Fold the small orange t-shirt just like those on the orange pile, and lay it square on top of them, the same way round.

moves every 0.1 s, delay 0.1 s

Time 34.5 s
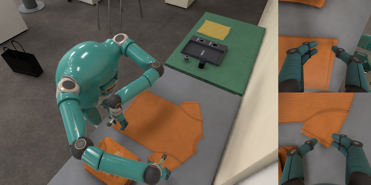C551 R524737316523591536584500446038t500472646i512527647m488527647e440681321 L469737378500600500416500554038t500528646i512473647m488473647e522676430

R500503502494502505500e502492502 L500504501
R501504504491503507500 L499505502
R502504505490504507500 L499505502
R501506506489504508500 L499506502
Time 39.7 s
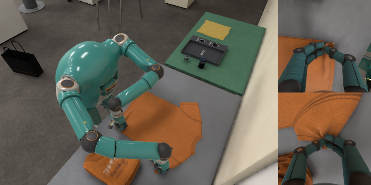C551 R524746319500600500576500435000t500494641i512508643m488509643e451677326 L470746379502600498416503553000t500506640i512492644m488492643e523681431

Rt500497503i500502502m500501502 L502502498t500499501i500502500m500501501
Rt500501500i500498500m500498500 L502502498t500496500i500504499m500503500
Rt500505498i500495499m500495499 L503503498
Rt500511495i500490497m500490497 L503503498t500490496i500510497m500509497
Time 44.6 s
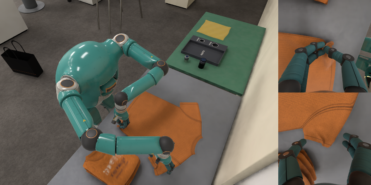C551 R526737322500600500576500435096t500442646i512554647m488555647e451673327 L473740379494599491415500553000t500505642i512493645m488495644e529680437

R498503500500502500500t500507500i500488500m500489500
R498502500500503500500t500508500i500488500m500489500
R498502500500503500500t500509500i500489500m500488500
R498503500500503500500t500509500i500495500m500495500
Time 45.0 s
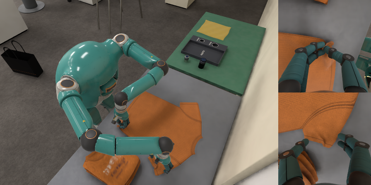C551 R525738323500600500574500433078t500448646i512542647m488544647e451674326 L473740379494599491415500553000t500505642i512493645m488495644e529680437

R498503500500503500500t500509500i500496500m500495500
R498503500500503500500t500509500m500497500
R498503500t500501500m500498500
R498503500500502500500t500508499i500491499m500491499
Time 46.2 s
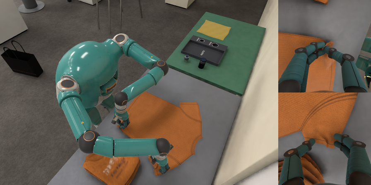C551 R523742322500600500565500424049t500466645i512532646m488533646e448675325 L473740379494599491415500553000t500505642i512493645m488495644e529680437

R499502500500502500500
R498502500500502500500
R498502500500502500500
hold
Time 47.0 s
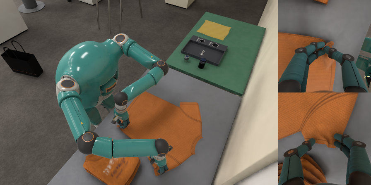C551 R521744322500600500561500421050t500466645i512532646m488533646e447676324 L473740379494599491415500553000t500505642i512493645m488495644e529680437

R501501500
R501503500
R500504500
R499504500
R500503500
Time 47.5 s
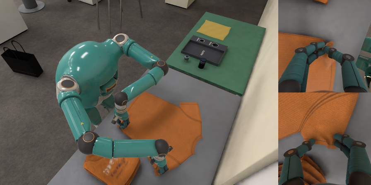C551 R522745322500600500561500421050t500466645i512532646m488533646e448676324 L473740379494599491415500553000t500505642i512493645m488495644e529680437

R500503500
R500504500
R500504500
hold
Ri500501501
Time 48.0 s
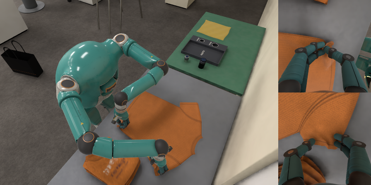C551 R522745322500600499561499421050t500466645i512532646m488533646e448677324 L473740379494599491415500553000t500505642i512493645m488495644e529680437

Ri500502501
hold
Rm500501501
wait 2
Rt500501500i500500501m500499500
Rt500507499i500495499m500495499
Rt500512497i500491498m500491498
Rt500514497i500489498m500489498
R500503501t500512498i500490499m500490499
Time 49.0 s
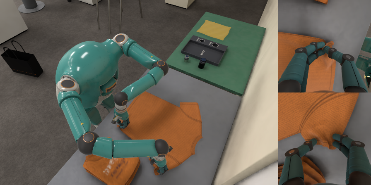C551 R522746322500600499561499421037t500473644i512527645m488527645e448677324 L473740379494599491415500553000t500505642i512493645m488495644e529680437

hold
R500503500t500502501m500497501
Rt500499501i500499501
R500504500t500497502
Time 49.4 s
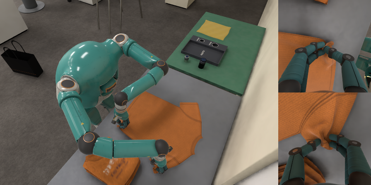C551 R522746322500600499561499421021t500481643i512519645m488519645e448677325 L473740379494599491415500553000t500505642i512493645m488495644e529680437

Rm500501501
Ri500501501
R500504501t500496501i500503501m500504501
Rt500493502i500506502m500506502
Rt500492502i500508502m500508502
R500504500t500492502i500508502
Rt500493501i500508501m500507501
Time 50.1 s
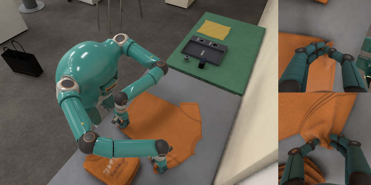C551 R522745323500600499561499421029t500476645i512522646m488522646e448677325 L473740379494599491415500553000t500505642i512493645m488495644e529680437

Rt500494501i500507501m500506501
R499504500t500494501i500506501m500506501
Rt500499501i500501501m500501501
R500504500t500507499i500495500m500495500
Rt500515496i500489498m500489498
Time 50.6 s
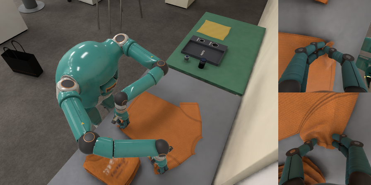C551 R522745323500600499561499421039t500471645i512527646m488527646e448677325 L473740379494599491415500553000t500505642i512493645m488495644e529680437

R500504500t500519494i500486496m500486496
Rt500515495i500487497m500488497
Rt500507499i500493499m500493499
R501502500t500499502i500498501m500499501
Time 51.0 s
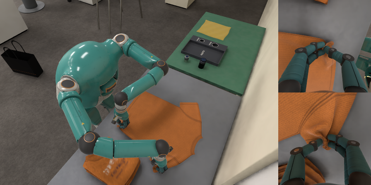C551 R522746322500600499561500421012t500487641i512516644m488516644e448677325 L473740379494599491415500553000t500505642i512493645m488495644e529680437

R501502500t500496503i500501502m500501502
R500503500t500496503i500502502m500502502
R500504500t500496502i500503502m500503502
hold
Rt500495502i500505502m500504502
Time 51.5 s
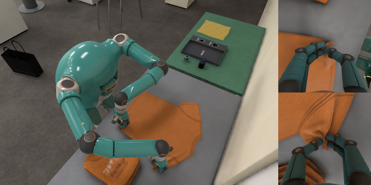C551 R523746322500600500561499421008t500487643i512512644m488512644e449677325 L473740379494599491415500553000t500505642i512493645m488495644e529680437

R500504500t500493502i500507502m500507502
Rt500491502i500508502m500508502
R500504500t500492502i500508502m500508502
Rt500492502i500508502m500508502
R500504500t500497501i500503501m500503501
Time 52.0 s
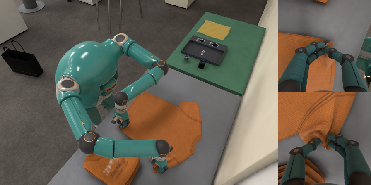C551 R523746322500600500561499421019t500481644i512517645m488517645e449677325 L473740379494599491415500553000t500505642i512493645m488495644e529680437

Rt500503500i500498500m500498500
Rt500509498i500493499m500494499
R500504500t500514495i500489497m500490497
Rt500516494i500488496m500488496
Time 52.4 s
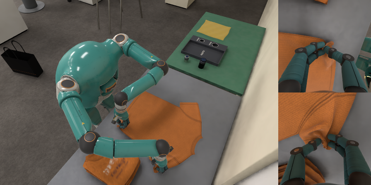C551 R523746322500600500561500421013t500485644i512515645m488515645e449677325 L473740379494599491415500553000t500505642i512493645m488495644e529680437

R501503500t500511496i500491497
R501502500t500504499i500496500m500495500
R500503500t500501501i500499501m500499501
Rt500499501i500501501m500500501
Rt500498501i500502501m500501501
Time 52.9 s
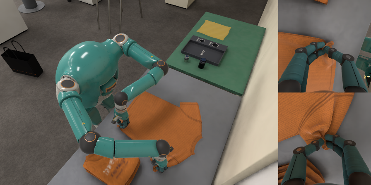C551 R523746322500600499561499421001t500491642i512509644m488509644e449678325 L473739379494599491415500553000t500505642i512493645m488495644e529680437

Rt500498501
R501504500t500497502i500503502m500502502
Rt500495502i500504502m500504502
Rt500501500i500500501m500500501
Rt500508497i500494498m500495498
R501504500t500510496i500493498m500493498
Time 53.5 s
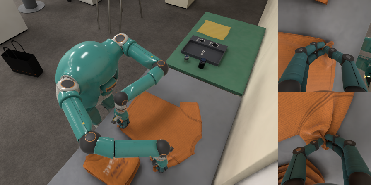C551 R523746322500600500561500421003t500489643i512509645m488509645e449678325 L473740379494599491415500553000t500505642i512493645m488495644e529680437

Rt500513494i500490496m500490496
Rt500516492i500489495m500488495
Rt500519490i500486494m500486494
Rt500520489i500485493m500485493
R501504500
Rm500484493
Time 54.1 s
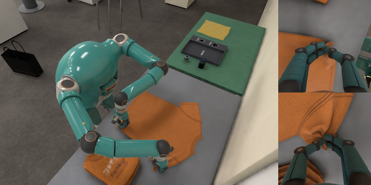C551 R524746322500600500561500421000t500492643i512507644m488508644e450678326 L473740379494599491415500553000t500505642i512493645m488495644e529680437

Rt500520489
R500503500
Ri500485493
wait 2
R500498500
R501496500
R501492501
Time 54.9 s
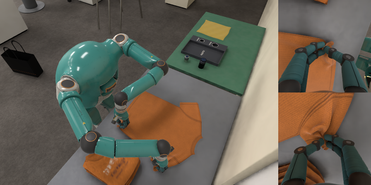C551 R524746322500600500561500421000t500493643i512507644m488508644e450678326 L473740379494599491415500553000t500505642i512493645m488495644e529680437

R501489502501500500500t500520489i500485493
R502487503501499500500
R503487503500497500500
R503486505500496500500i500484492m500483492
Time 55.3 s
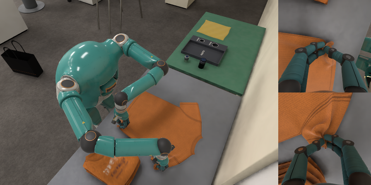C551 R524741323500600501562500421000t500493643i512506644m488508645e450676326 L473740379494599491415500553000t500505642i512493645m488495644e529680437

R503486506500496500500t500520488
R504488506500496500500
R504490506500496500500
R504491506500497500500
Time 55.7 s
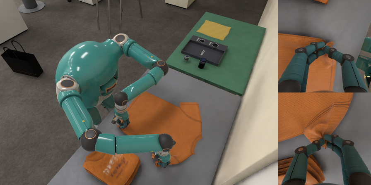C551 R526736325500600500566500425000t500493643i512506644m488508645e451674327 L473740379494599491415500553000t500505642i512493645m488495644e529680437

R503493505500498500500
R502497503
hold
hold
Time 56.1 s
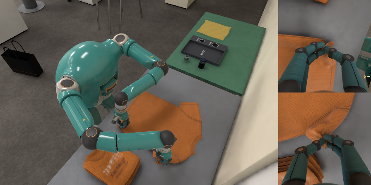C551 R527733327500600500569500427000t500494643i512506644m488508645e452672328 L473740379494599491415500553000t500505642i512493645m488495644e529680437

R500500500
R500499500
R501496502500499500500 L500499501499500501500
R502493503 L501497501497500502500
R503491505500498500500 L501497502497500502500
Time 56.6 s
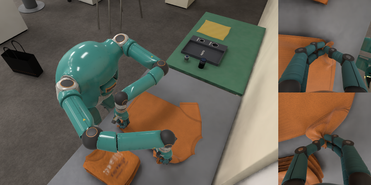C551 R527732328500600500569500428000t500494643i512506644m488507645e452672328 L473739379493599490415500553000t500505642i512493645m488495644e530680437

R504490506 L501497503497500502500
R504489506500498500500 L501497503496500503500
R505489507 L502496503496500503500
R506489509500498500500 L502496504495500503500
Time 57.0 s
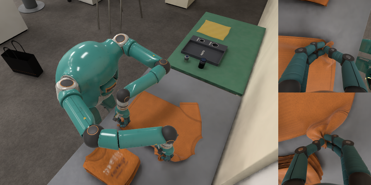C551 R529728330500600500571500429000t500494643i512506644m488507645e454670329 L473738380490598485415500553000t500505642i512493645m488495644e533680441

R506488510500498500500 L503496504495500503500
R506489510500498500500 L503496505495500503500
R507490511500498500500e507492507 L503496505495500503500
R508491512499497499500 L504496506494500504500
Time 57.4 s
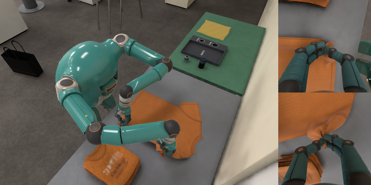C551 R531723335500600500573500432000t500494643i512506644m488507645e457668331 L474736382486596477415500553000t500505642i512493645m488495644e537682446

R509491514499497499500 L504496506493500505500
R509492516499497499500 L505496508492500506500
R510491517499497498500 L505496509491500506500m500514493
R511493518498497497500 L506496510491500506500
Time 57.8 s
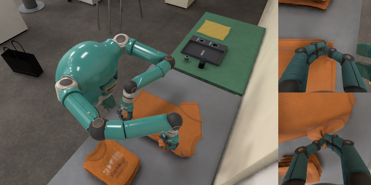C551 R535719340501600499575498434000t500494643i512506644m488507645e460666334 L476734384480593469416500554000t500505642i512493645m488495644e542684454

R511494518498497497500 L506497510491500506500
R511496519499497498500 L506499509491500506500
R512499519499497498500 L506500509490500506500
R512503519498497498500 L506501510490500506500
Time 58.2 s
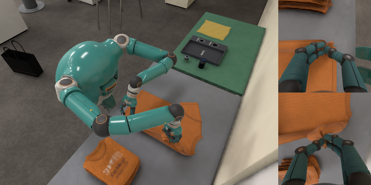C551 R540717349506600497579494438000t500494643i512506644m488507645e463665338 L478733389471584455416500554000t500505642i512493645m488495644e547689467

R511506518498498498500 L506503510491500506500
R511509518499497498500e509502509 L506504509491500506500
R511512517499497498500e509503509 L506505508491500506500
R510512517499497498500e510505509 L505505508491500506500
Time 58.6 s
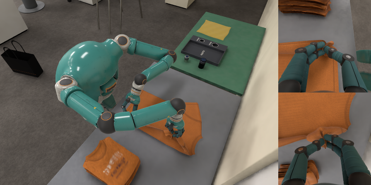C551 R545720356509599495581490442000t500494643i512506644m488507645e467665342 L481734392464574444416500554000t500505642i512493645m488495644e549696481

R509512515499498498500e508504508 L504505507492500506500
R508512513499498498500 L504505506493500505500
R507512512 L503506505493500504500
R506512511500499499500 L503506505494500504500
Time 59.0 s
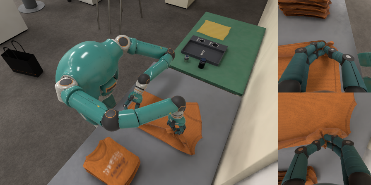C551 R549724362511599493582487445000t500494643i512506644m488507645e471667345 L482735395459565436416500554000t500505642i512493645m488495644e549702493

R506512510499499499500 L503506504495500503500
R505512509499499499500 L503505503495500503500
R505512508499499499500 L502505503495500503500
R504511507 L502505503496500503500
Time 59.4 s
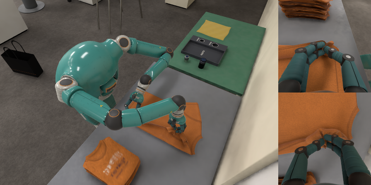C551 R552730367513599492583485446000t500494643i512506644m488507645e473670348 L484738397456557431416500554000t500505642i512493645m488495644e548706501

R503510505500499499500 L501505503497500502500
R502506502500499499500 L500503502498500501500
L500501500
hold
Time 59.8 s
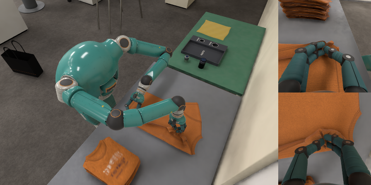C551 R553733369514599492583484447000t500494643i512506644m488507645e474672349 L484739398454553429416500554000t500505642i512493645m488495644e546708505

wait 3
R498498498500500501500 L499499499501500500500
R497495495 L499498499502500499500
R496493492501501501500 L499497498503500498500
R495493491 L498497498504500497500
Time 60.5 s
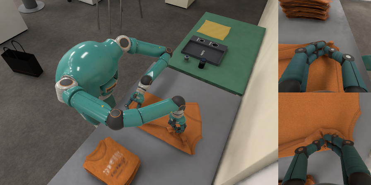C551 R552732368513599492584485447000t500494643i512506644m488507645e474672349 L484739397455554429416500554000t500505642i512493645m488495644e547707504

R494493490501501501500 L498497497504500497500
R494493491501501502500 L498497497504500498500
R494492489 L498497497505500498500
R493492488501501502500 L498497496505500497500
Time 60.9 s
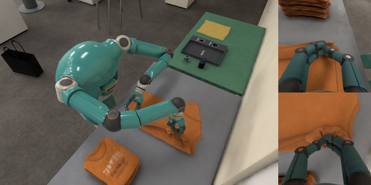C551 R550729364511599493583487446000t500494643i512506644m488507645e472670346 L483738396457560432416500554000t500505642i512493645m488495644e548706499

R492492487501502502500 L497497495505500496500
R492492486501502502500 L497497495505500496500
R491492485501502502500 L496497494506500496500
R490492484501502502500 L496496493507500496500e502487475
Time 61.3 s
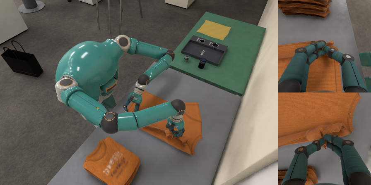C551 R547726358508599495582490444000t500494643i512506644m488507645e469669343 L482737394460567437416500554000t500505642i512493645m488495644e549703492

R490492483501502501500 L495496492507500496500e501485473
R490492483501503501500 L495496492508500495500e500486472
R489493482501503502500e491493492 L495497492508500495500
R489495482501503502500 L494497492508500495500
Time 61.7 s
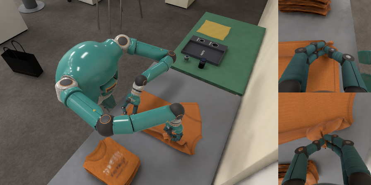C551 R542722351506600496580492441000t500494643i512506644m488507645e465667339 L480735391465576445415500553000t500505642i512493645m488495644e549697481

R489498482501503502500 L494498491508500495500
R488501482502504502500 L494499491508500494500
R488505481502504502500 L494501491509500494500
R488509481501504502500 L494502491509500494500
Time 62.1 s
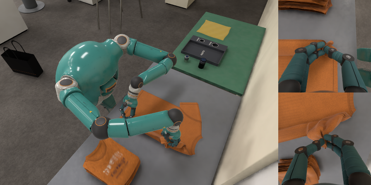C551 R537721344503600498577496437000t500494643i512506644m488507645e461666335 L478735388471584454415500553000t500505642i512493645m488495644e547692468

R489512482501504502500 L494503491509500494500
R489513482501505501500 L494504491509500494500m500514493
R489514482501505501500 L495505491509500495500
R490514483500504501500 L495504491508500495500
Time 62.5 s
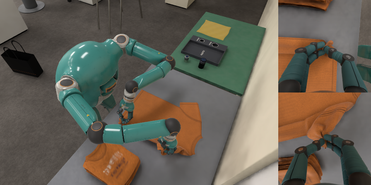C551 R532726336501600499573499432000t500494643i512506644m488507645e457669332 L475736384479592466415500553000t500505642i512493645m488495644e542687456

R490515484500504501500 L495504492507500495500
R490516484500504500500 L495506493507500495500
R490517486500504500500e491504493 L496506494507500496500
R492516487500504500500 L496505494507500496500
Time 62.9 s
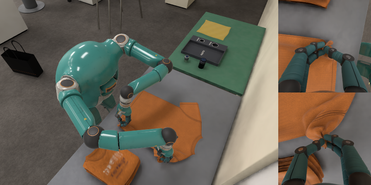C551 R528732329500600500569500427000t500494643i512506644m488507645e453672328 L474738381485596477415500553000t500505642i512493645m488496644e536684446

R493514489500504500500 L497504495506500496500
R494513490500503500500 L497504496505500496500
R494512491500503500500 L497504496504500497500
R495510492 L498503497503500498500
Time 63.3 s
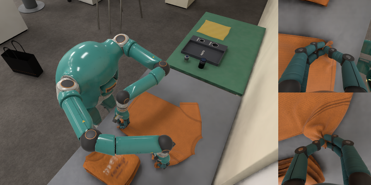C551 R525739324499600500565500424000t500494643i512506644m488507645e450674326 L472741379491599486415500553000t500505642i512493645m488496644e531683439

R496509494500502500500 L498503497503500498500
R497508495500502500500 L499503498
R498507496500502500500 L499502498502500499500
R498506497 L499502498502500499500
